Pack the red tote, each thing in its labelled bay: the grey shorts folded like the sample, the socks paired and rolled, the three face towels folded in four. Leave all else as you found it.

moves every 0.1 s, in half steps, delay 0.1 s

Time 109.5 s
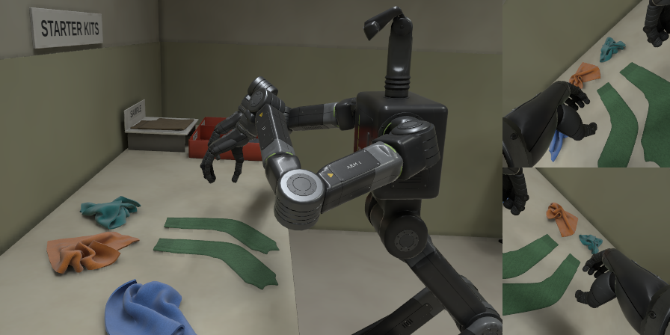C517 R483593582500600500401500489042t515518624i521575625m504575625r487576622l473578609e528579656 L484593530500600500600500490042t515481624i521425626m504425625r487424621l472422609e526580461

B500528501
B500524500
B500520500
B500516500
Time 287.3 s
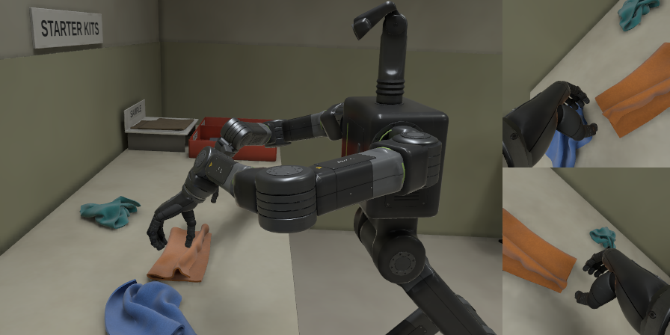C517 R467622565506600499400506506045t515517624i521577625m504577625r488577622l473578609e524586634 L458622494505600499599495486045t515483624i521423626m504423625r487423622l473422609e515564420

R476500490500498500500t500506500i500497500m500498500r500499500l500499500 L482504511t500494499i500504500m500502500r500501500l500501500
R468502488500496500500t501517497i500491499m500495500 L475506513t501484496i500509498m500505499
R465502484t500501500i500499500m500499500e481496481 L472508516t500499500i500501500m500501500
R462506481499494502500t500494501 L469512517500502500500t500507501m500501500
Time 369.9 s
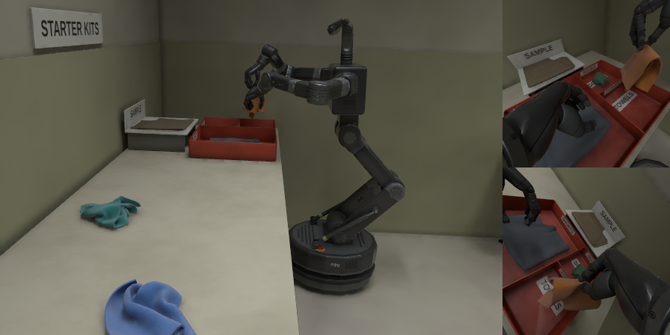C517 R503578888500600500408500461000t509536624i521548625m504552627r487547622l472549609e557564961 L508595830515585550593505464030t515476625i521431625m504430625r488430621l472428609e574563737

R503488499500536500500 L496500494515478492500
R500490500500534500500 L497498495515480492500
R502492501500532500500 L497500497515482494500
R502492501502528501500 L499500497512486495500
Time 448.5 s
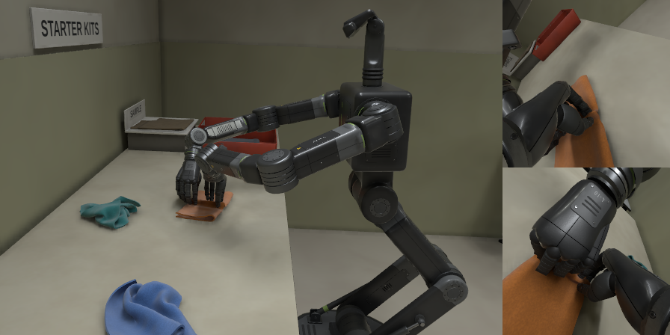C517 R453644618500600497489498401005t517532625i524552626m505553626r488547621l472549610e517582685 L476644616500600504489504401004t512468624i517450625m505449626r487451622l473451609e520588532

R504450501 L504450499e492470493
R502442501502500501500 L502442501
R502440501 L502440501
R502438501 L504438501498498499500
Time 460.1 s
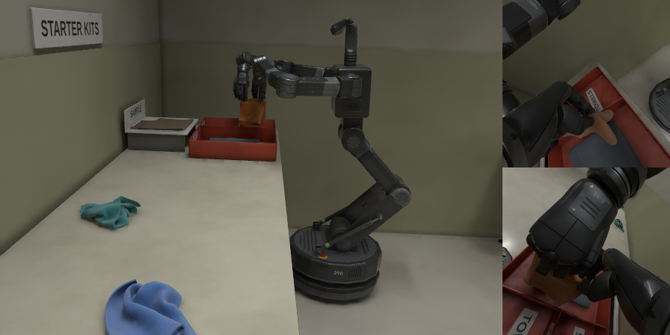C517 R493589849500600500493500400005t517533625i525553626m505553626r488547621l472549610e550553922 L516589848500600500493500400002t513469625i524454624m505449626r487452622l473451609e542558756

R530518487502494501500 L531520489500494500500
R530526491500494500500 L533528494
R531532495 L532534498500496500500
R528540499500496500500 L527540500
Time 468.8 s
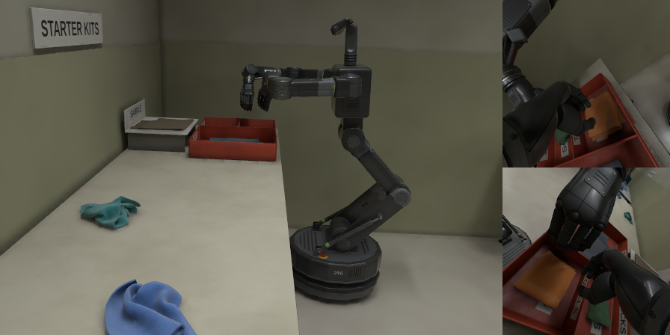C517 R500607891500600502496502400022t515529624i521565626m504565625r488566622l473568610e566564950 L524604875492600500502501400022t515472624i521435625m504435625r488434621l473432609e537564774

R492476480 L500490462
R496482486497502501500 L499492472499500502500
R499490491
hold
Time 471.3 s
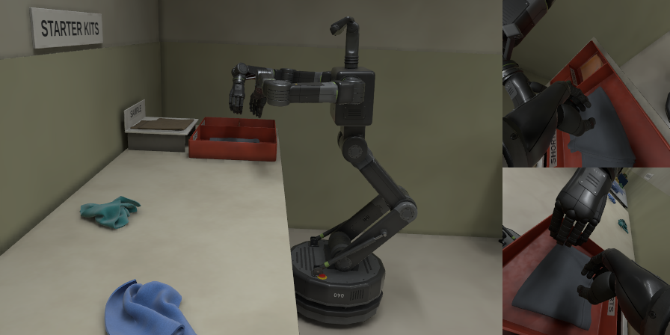C517 R487602830500600500495500400022t515529624i521565626m504565625r488566622l473568610e552562894 L512602810490599499504500400022t515472624i521435625m504435625r488434621l473432609e529561712

B507568502
B507570502
B507571503
B508573503
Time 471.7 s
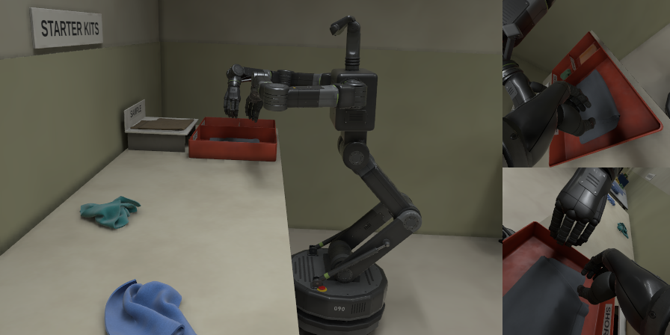C517 R482602801500600500496500400022t515529624i521565626m504565625r488566622l473568610e547562867 L507602781490599499505500400022t515472624i521435625m504435625r488434621l473432609e525561685

B508575503
B508577503
B508578503
B508578503
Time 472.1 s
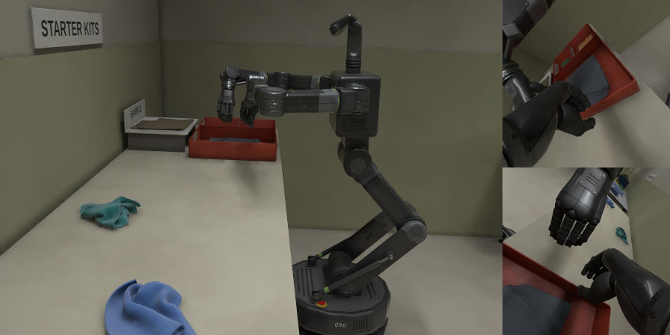C517 R476602770500600500497500400022t515529624i521565626m504565625r488566622l473568610e541562836 L501602750490599499506500400022t515472624i521435625m504435625r488434621l473432609e521561654

B508579503
B508579503
B508580502
B508579502
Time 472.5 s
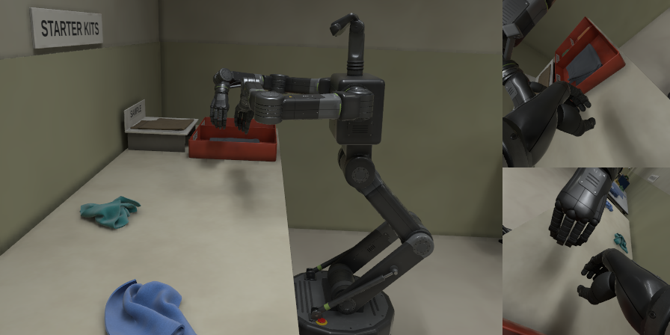C517 R471602736500600500498500400022t515529624i521565626m504565625r488566622l473568610e535562803 L496602717490599499506500400022t515472624i521435625m504435625r488434621l473432609e516561621

B508578503
B508579503
B507577503
B507576503
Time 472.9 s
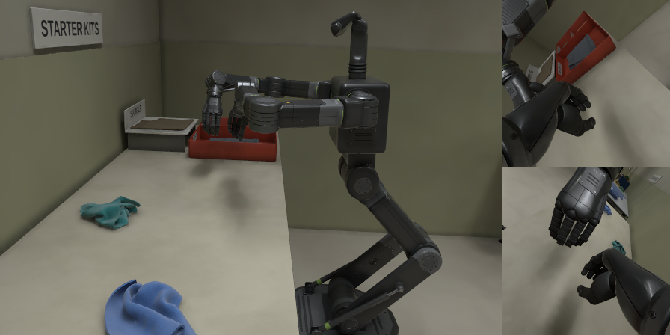C517 R465602703500600500498500400022t515529624i521565626m504565625r488566622l473568610e529562770 L491602683490599499507500400022t515472624i521435625m504435625r488434621l473432609e512561588

B508574503
B508572502
B507571502
B507569503
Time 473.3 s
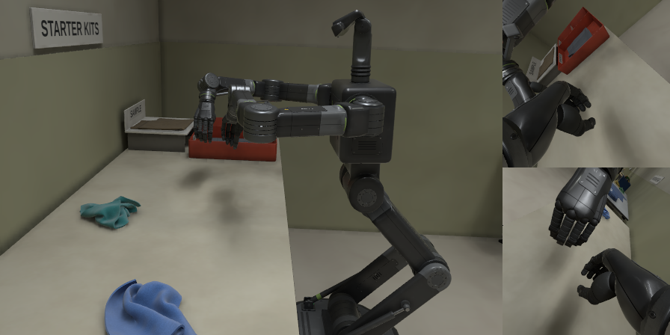C517 R461602672500600500499500400022t515529624i521565626m504565625r488566622l473568610e524562739 L486602652490599499508500400022t515472624i521435625m504435625r488434621l473432609e508561557

B507566503
B506564502
B506562502
B506559502
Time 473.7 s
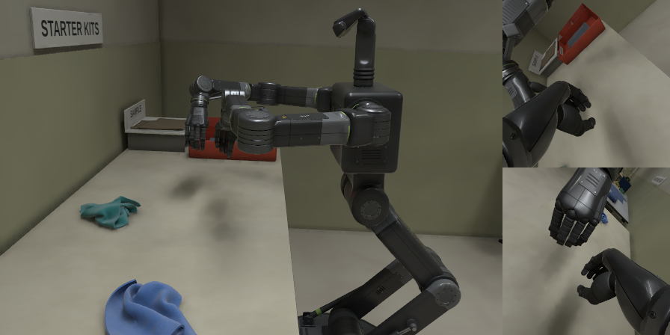C517 R457602644500600500500500400022t515529624i521565626m504565625r488566622l473568610e519562711 L483602625490599499508500400022t515472624i521435625m504435625r488434621l473432609e505561529

B506556502
B505552502
B505549502
B505545502
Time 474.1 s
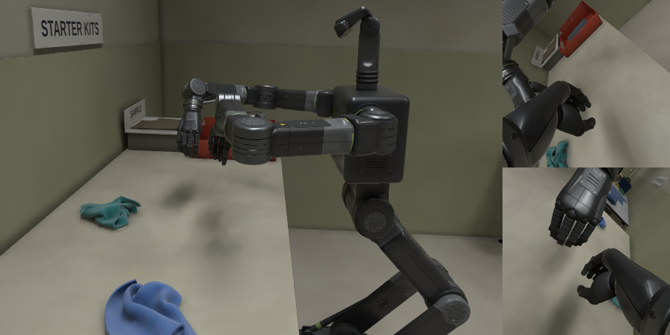C517 R454602623500600500500500400022t515529624i521565626m504565625r488566622l473568610e516562688 L480602604490599499509500400022t515472624i521435625m504435625r488434621l473432609e502561505

B504542501
B504537501
B503533501
B503530501
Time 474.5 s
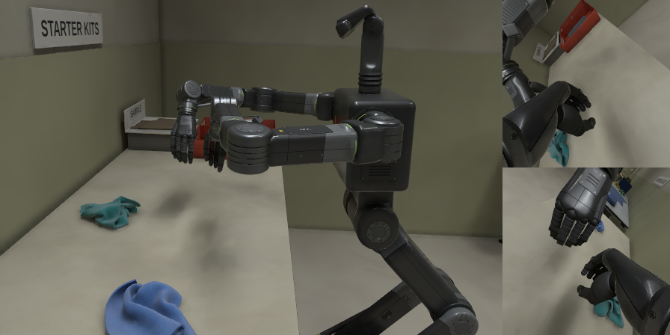C517 R452602603500600500501500400022t515529624i521565626m504565625r488566622l473568610e513562670 L478602584490599499510500400022t515472624i521435625m504435625r488434621l473432609e500561487

B502526501
B502521501
B502516501
B502512500
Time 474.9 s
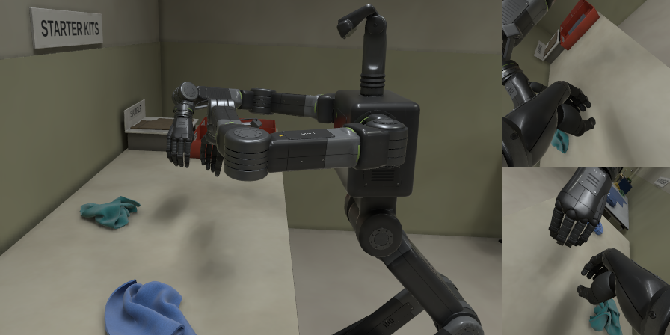C517 R450602594500600500501500400022t515529624i521565626m504565625r488566622l473568610e511562659 L477602575490599499510500400022t515472624i521435625m504435625r488434621l473432609e499561476

B501508500
hold
hold
hold
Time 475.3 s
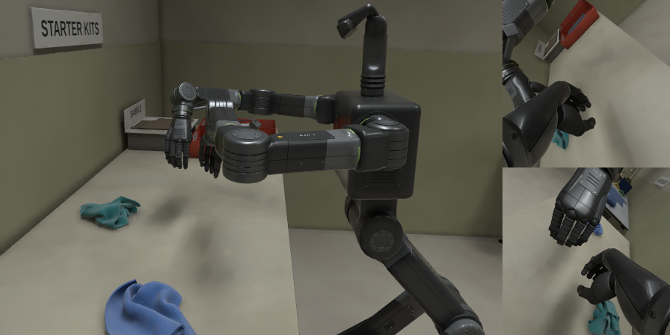C517 R450602590500600500501500400022t515529624i521565626m504565625r488566622l473568610e511562655 L476602571490599499510500400022t515472624i521435625m504435625r488434621l473432609e499561473

hold
hold
hold
hold
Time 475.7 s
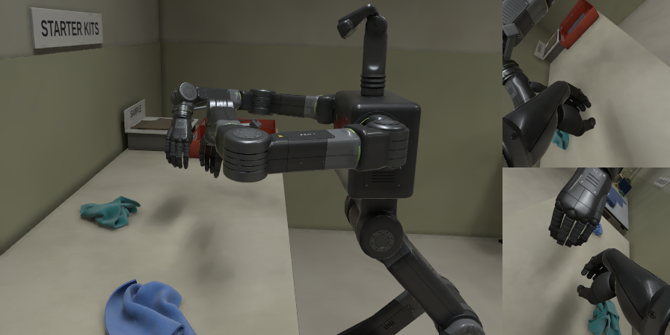C517 R450602591500600500501500400022t515529624i521565626m504565625r488566622l473568610e511562656 L476602572490599499510500400022t515472624i521435625m504435625r488434621l473432609e499561473

hold
hold
R502498501500504500500 L502498492501498498500t500502500i500498500m500498500r500498500l500498500
R501498503497508501500 L503498484501496496500
R499498504495512503500 L502498475502494494500
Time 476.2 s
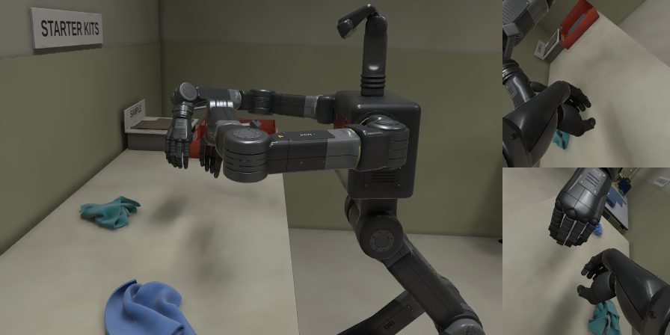C517 R450602591500600500500500400022t515529624i521565626m504565625r488566622l473568610e511562656 L476602571490600499510500401024t515472625i521434625m504434625r488433621l473431609e499561473

R499498504493514502500 L504498470502494492500
R499498504493518502500 L504498461502492488500
R498498506491522503500 L504498455502490486500
R494498506490528505500 L504496449503486484500
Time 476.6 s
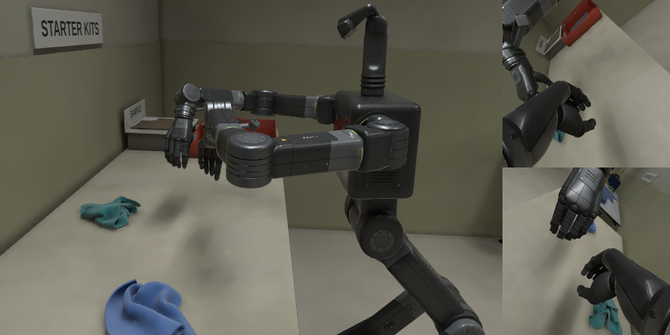C517 R449602592498600496490495401022t515529624i521565626m504565625r488566622l473568610e513563659 L477602565496600500515500401026t515473625i521433625m504433625r488432621l473430609e501562468

R491500508488530505500 L505496445503486484500
R489502507488534505500 L503498440504484482500
R487504506486534504500 L503500438504484480500
R484504503486536504500 L501500439504482480500
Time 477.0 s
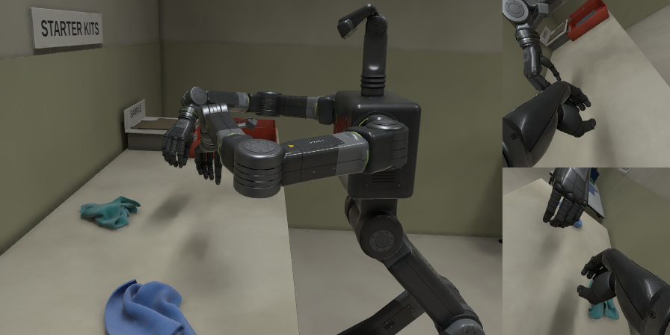C517 R447603593494599489470487405022t515529624i521565626m504565625r488566622l473568610e518565664 L477602555507600503525501403026t515473625i521433625m504433625r488432621l473430609e505564459

R484504503485536506500e520502521 L500498443506482481500e529502455
R482504503485536506500 L497498444507482484500
R482506505485536506500 L499498445509480486500
R480508502487534508500 L499500445509478486500
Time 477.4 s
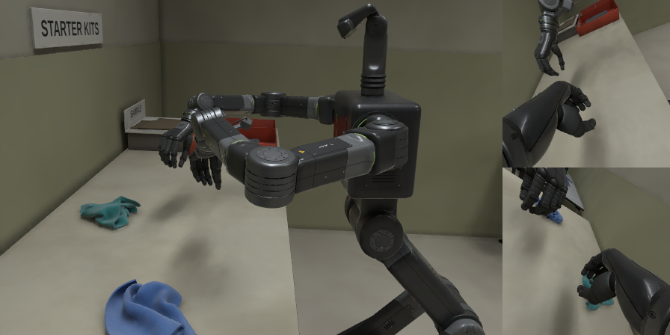C517 R443604593487597481449478417022t515529624i521565626m504565625r488566622l473568610e522566668 L478602545518598508536501407026t515473625i521433625m504433625r488432621l473430609e511565450

R481512500487532513500 L498500447509478486500
R478514497486532517500 L498500447509480486500
R476518496486532518500 L500502449508480488500
R475520494487532519500 L499502451508478488500
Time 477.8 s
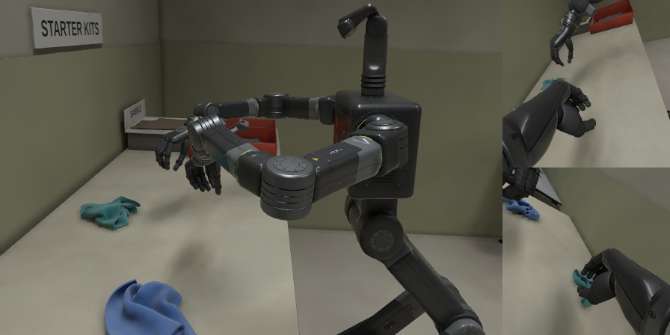C517 R438606593475594477435466432022t515529624i521565626m504565625r488566622l473568610e525567671 L478602535525595517549503413026t515473625i521433625m504433625r488432621l473430609e518567442

R473524493487532519500 L499502451508478488500
R468528489487530519500r500499500 L499502451509478486500
R464530488485530520500 L500502454511480487500
R460530487485532520500 L500504456511480487500
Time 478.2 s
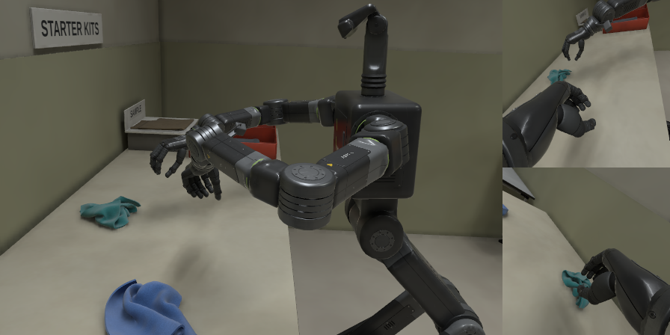C517 R432611592460588475428453449022t515529624i521565626m504565625r488565622l473568610e525573670 L477603526530592527561503421026t515473625i521433625m504433625r488432621l473430609e525569435

R459534491487534519500 L499504458508478488500
R457532490487532519500 L500504460508480488500
R454534491490530518500e501598437 L501502465508480488500
R453536491492528518500e500590430 L502504469508482490500
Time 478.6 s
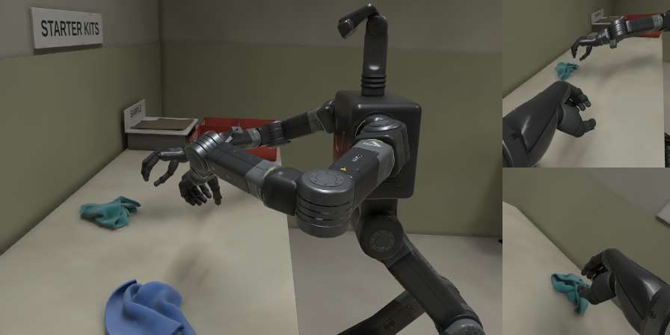C517 R424617589447581477426442466022t515528624i521565626m504565625r488565622l473568610e526593663 L477604519532588535571503429026t515473625i521433625m504433625r488432621l473430609e533569430

R453536491494526517500 L500502473507484492500e524492485
R457534490498520514500 L500502479504488493500
R463528490498518512500 L502500482504490493500
R471520493499514510500 L502502488504492495500
